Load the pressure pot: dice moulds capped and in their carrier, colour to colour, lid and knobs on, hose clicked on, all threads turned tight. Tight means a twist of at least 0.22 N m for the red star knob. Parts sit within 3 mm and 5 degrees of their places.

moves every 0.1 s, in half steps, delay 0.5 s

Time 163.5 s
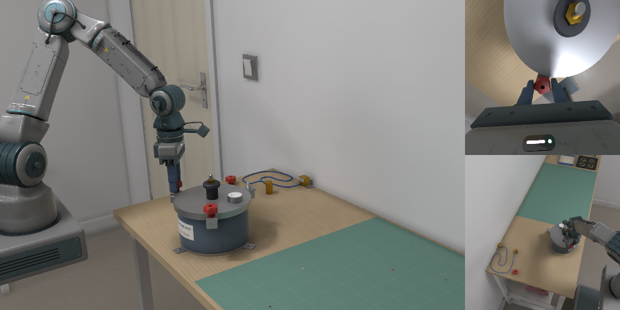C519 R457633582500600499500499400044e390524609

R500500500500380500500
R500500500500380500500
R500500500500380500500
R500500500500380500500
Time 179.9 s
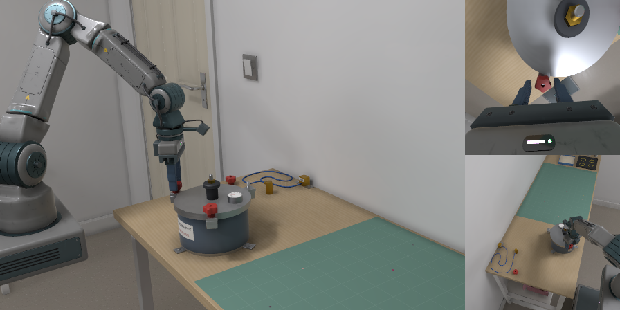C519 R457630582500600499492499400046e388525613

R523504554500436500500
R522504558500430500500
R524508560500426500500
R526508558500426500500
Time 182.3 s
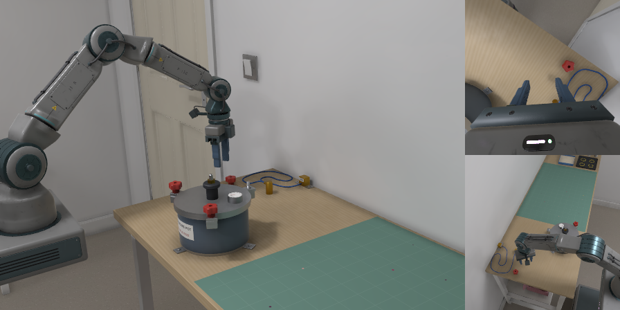C519 R487640650501600499532501595052e414543619

R503520508
R502506502
R500500502500500500500
hold
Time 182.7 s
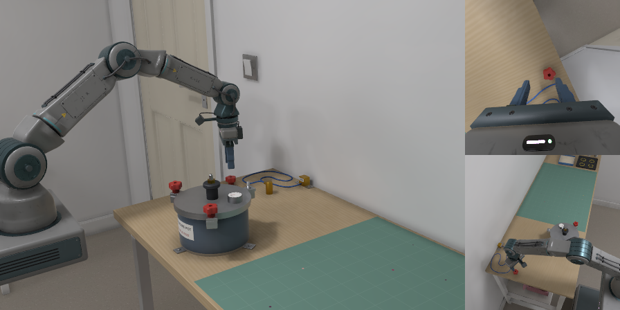C519 R493647664501600498482502598052e422556624

hold
R494512498
R488526495
R488536495
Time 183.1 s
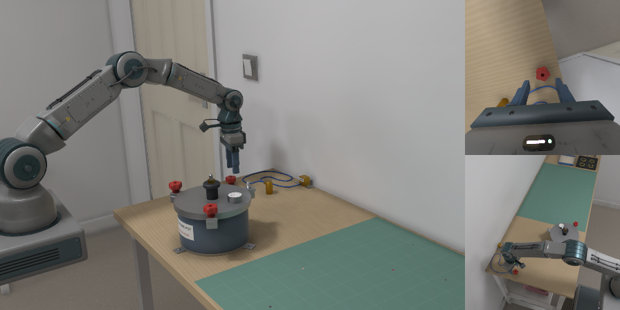C519 R495652667501600499470501595052e425561625

R494540498
R496534500
R498522500
R500510500
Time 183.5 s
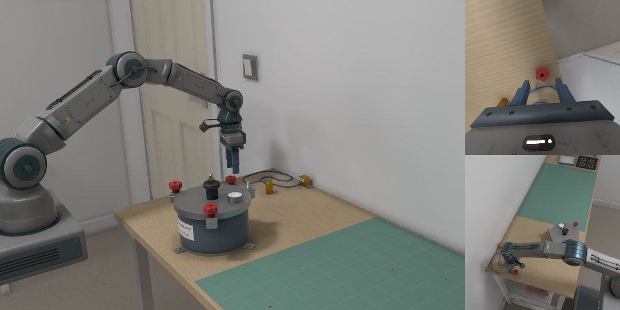C519 R494653667501600499470502595052e425561625

R500504498500500500476
hold
R500498500
hold
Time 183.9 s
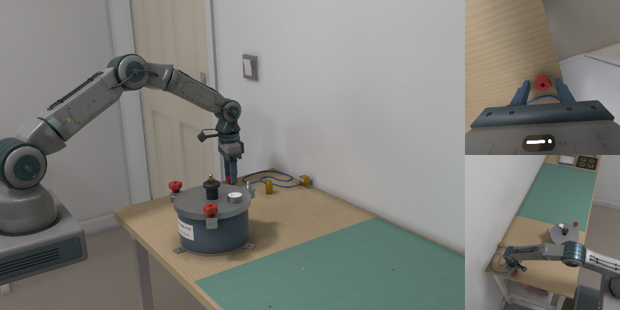C519 R492661667501600499470502595052e425563626

hold
R500490500500500500494
R500476498
R501460488500492500500e488476493
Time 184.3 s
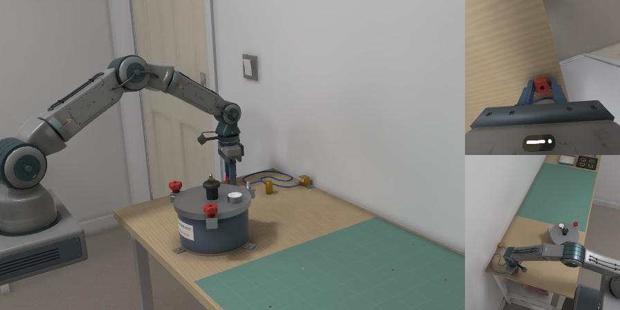C519 R492662667501600499470502595033e425563626

R504448476500482500500
R507440450500464500500
R511438423500446500500
R512440407500434500500
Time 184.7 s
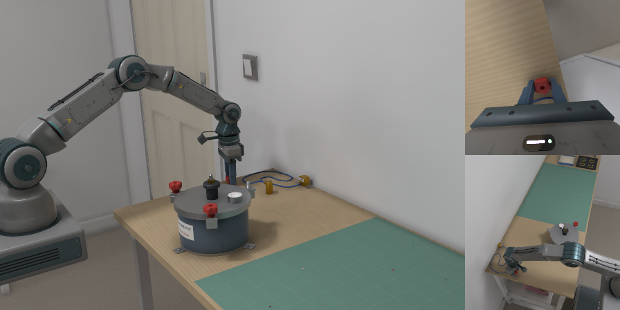C519 R492662667501600499470502595033e425563626

R512444403500428500500
R512448401498424502500
R513452397498422502500
R513454397500420500500
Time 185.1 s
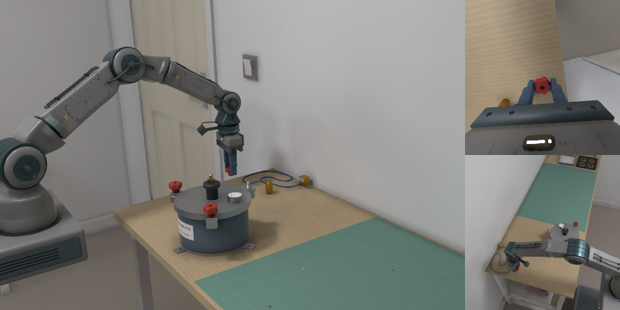C519 R493652661501600499457502590033e423556622

R513456397500420500500
R513458397500422500500
R515462397500422502500
R515464395500424500500
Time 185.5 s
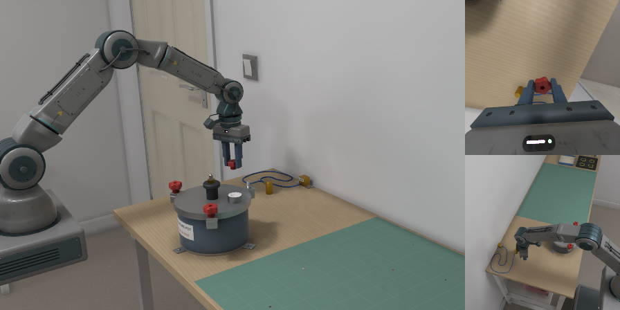C519 R495640641501600499418502557033e423543606

R513466393500426500500
R513474399498434500500
R512486409498442500500
R508502434500458500500
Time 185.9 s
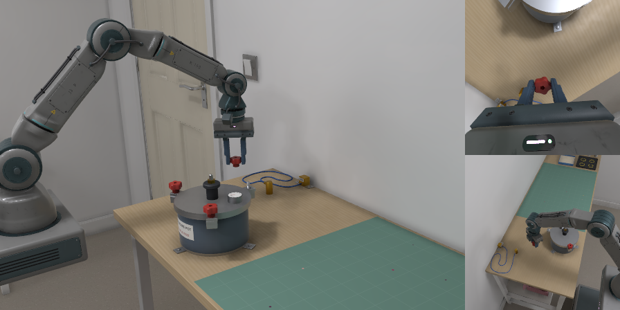C519 R498630618501600499400501502033e423535590

R504514462500476500500
R503514484500488500500
hold
hold
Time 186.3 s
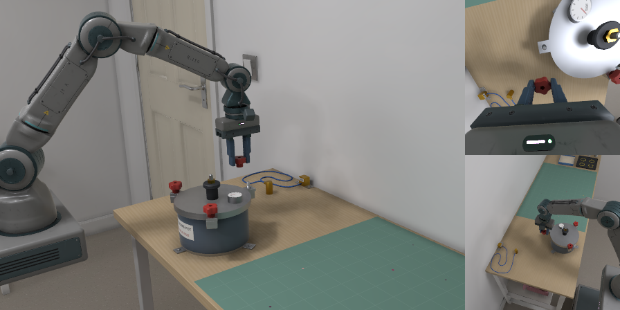C519 R500623596501600499413500451033e421531576

hold
R511502491
R521506479
R519514481500502502500
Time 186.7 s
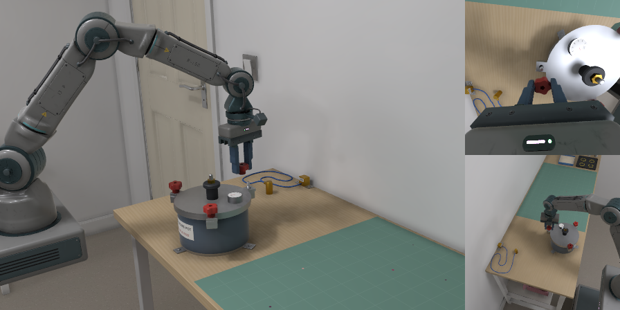C519 R501625586501600499426500433033e422532571

R511516491
R502512498
hold
R500500498
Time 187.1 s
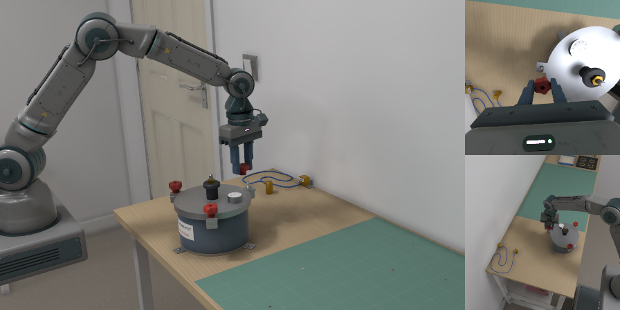C519 R502625585501600499426500433033e423532570

hold
hold
hold
R502502500
